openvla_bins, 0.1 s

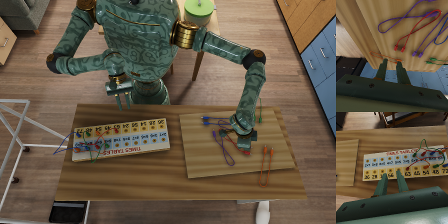R -195 -24 867, 11 87 48, -96 21 -17, 25. L 356 146 868, 40 54 74, 29 -84 46, 25. Base. Camera 1849, 4 -46 -89

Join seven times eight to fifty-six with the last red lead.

134 128 128 129 127 128 57 139 132 136 128 130 128 59 128 128 128
